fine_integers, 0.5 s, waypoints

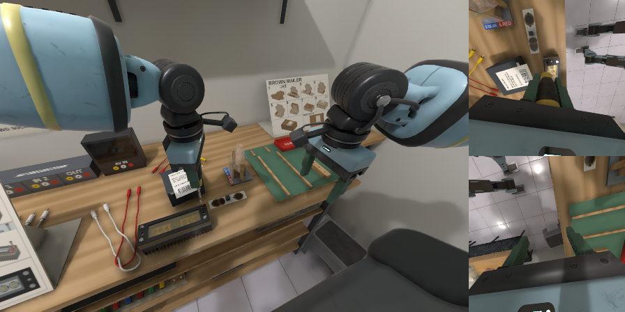R 350 -300 191, -1 0 -100, 100 0 -1, 75. L 468 -39 194, 0 0 -100, -94 35 -1, 29. Base. Head -21 39. Camera 193 -31 472, 72 -28 -63, -36 -93 0
34990,-30042,19101,-22155,-22164,41,7458,46846,-3869,19411,-17933,25784,-95,2876,0,0,0,-3684,6843

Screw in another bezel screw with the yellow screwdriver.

35033,-30013,19084,-22265,-21980,9,7458,46755,-3603,19206,-4438,31088,-85,0,2,-6,0,-3685,6841
